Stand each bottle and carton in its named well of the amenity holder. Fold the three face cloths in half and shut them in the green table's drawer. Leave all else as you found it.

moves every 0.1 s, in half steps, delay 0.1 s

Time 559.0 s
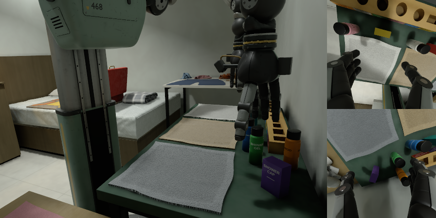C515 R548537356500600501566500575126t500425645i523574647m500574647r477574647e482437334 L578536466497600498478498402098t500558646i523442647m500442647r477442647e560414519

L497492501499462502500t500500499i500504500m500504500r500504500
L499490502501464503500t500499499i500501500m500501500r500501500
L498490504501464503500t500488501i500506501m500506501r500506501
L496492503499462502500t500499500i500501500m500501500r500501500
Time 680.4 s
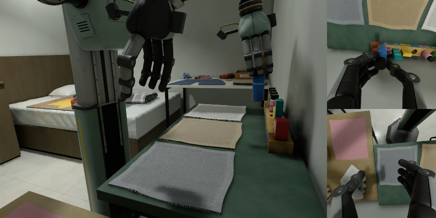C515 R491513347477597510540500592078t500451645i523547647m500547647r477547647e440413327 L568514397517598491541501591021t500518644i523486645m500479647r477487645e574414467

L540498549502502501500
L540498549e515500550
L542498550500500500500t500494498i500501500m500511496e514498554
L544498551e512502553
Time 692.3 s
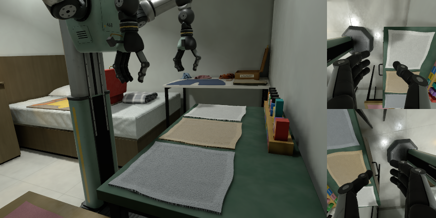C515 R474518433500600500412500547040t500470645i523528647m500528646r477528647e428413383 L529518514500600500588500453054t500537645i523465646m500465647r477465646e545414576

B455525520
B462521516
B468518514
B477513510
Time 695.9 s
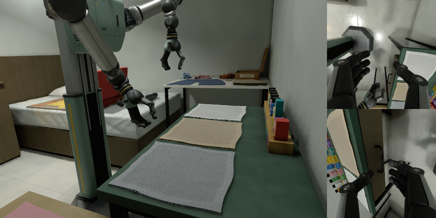C515 R484566461559576474430565531034t500473645i523525647m500525646r477525647e436461409 L514518545500600500591500459054t500537645i523465646m500465647r477465646e524414611

R504518502498498490500e472570506
R505524494495500487500e483576516
R512530495492500485500e508576533
R516534499493500483500e520570541
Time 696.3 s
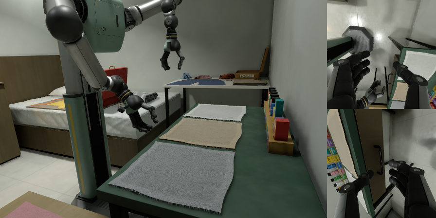C515 R485571460564571472435570529035t500473645i523525647m500525646r477525647e431475411 L514518544500600500591500459054t500537645i523465646m500465647r477465646e524414611

R523538498494500486500e499558529
R533542492495500491500e468546511
R533538487e455534500
R524528487e461526498
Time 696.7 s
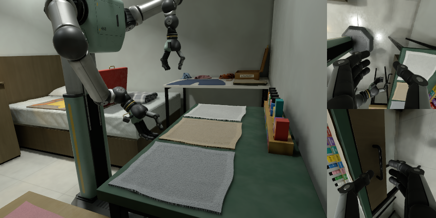C515 R492580459570565469440576526035t500473645i523525647m500525646r477525647e430488417 L514518545500600500591500459054t500537645i523465646m500465647r477465646e524414611

R515516492e472514497
hold
hold
R498498504
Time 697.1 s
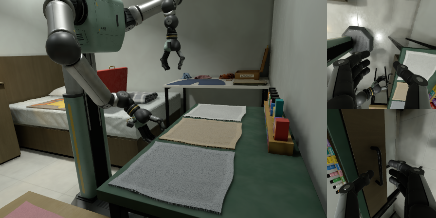C515 R495583457570565469441576526035t500473645i523525647m500525646r477525647e424492417 L514518545500600500591500459054t500537645i523465646m500465647r477465646e524414611

hold
hold
R498498504
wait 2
R499500502
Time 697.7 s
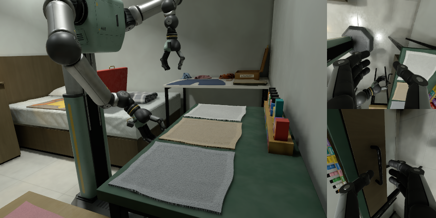C515 R495583457570565469441576526035t500473645i523525647m500525646r477525647e425492417 L514518545500600500591500459054t500537645i523465646m500465647r477465646e524414611

R502500501t500504500i500496500m500497500r500496500
R504502500t500503500i500498500m500499500r500498500
R506504496t500510497i500495499m500495499r500495499
R508504497t500502500i500498500m500498500r500498500e489506499
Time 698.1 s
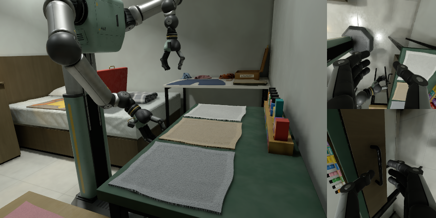C515 R496584457570565469441576526031t500475645i523523647m500524646r477523647e425492417 L514518545500600500591500459054t500537645i523465646m500465647r477465646e524414611

R508504497t500504499i500498500r500498500e489506499
R506504496t500498501i500501500m500501500r500501500e491506500
R506504496i500501500m500500501r500501500
R505504498i500501500m500499500r500501500
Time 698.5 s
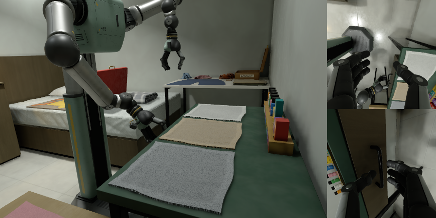C515 R498585456570565469441576526026t500479644i523521646m500522646r477521646e423493417 L514518545500600500591500459054t500537645i523465646m500465647r477465646e524414611

R505506498i500499500r500499500
R506506496t500502500i500498500m500498500r500498500e493506501
R505504498t500504500i500496500m500495500r500496500
R503504499i500496500r500496500
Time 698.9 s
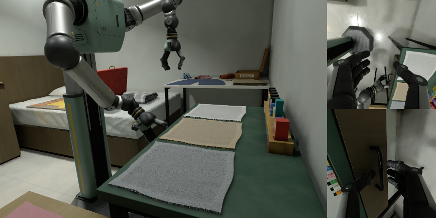C515 R500587455570565469441576526025t500478645i523520646m500521647r477520646e422494418 L514518545500600500591500459054t500537645i523465646m500465647r477465646e524414611

R503502499t500501500i500499500m500499500r500499500
R501502498t500507498i500497499m500497499r500497499
Rt500501500i500498500m500498500r500498500
Rt500503500
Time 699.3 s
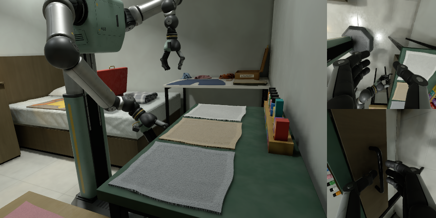C515 R501587455570565469441576526017t500482644i523517646m500517646r477517646e422495418 L514518545500600500591500459054t500537645i523465646m500465647r477465646e524414611

R499498502t500498501i500501500m500501500r500501500
Rt500502501i500498500m500498500r500498500
Rt500503500i500496500m500495500r500496500
Rt500504500m500496500
Rt500505500i500496500m500495500r500496500
Rt500499500i500496500m500495500r500496500
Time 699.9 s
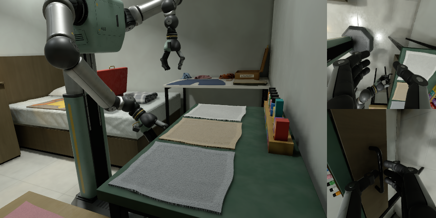C515 R501587455570565469441576526010t500485645i523513646m500513646r477513646e422495418 L514518545500600500591500459054t500537645i523465646m500465647r477465646e524414611

Ri500496500r500496500
Ri500496500m500495500r500496500
Ri500496500m500495500r500496500
Ri500495500m500500499r500496500
Ri500501500m500501499r500495500
Rt500508497i500497498m500495498r500497498
Rt500516493i500492496m500490496r500493496
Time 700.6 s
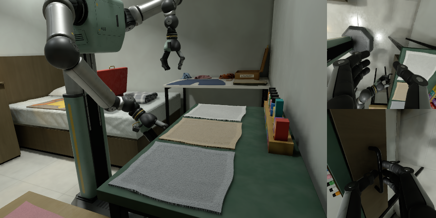C515 R501588455570565469441576526007t500483645i523508647m500509647r477508647e422495418 L514518545500600500591500459054t500537645i523465646m500465647r477465646e524414611

Rt500522489i500488495m500486495r500489494
Rt500520490i500488495
Rr500489495
Rt500517492m500487494r500489495
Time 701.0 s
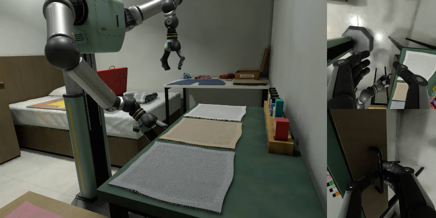C515 R501588455570565469441576526000t500488643i523507646m500506646r477507646e422495418 L514518544500600500591500459054t500537645i523465646m500465647r477465646e524414611

Rt500513493i500489495r500490495
Ri500492497r500492497
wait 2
R495494502t500513494i500491496m500487494
R491494505
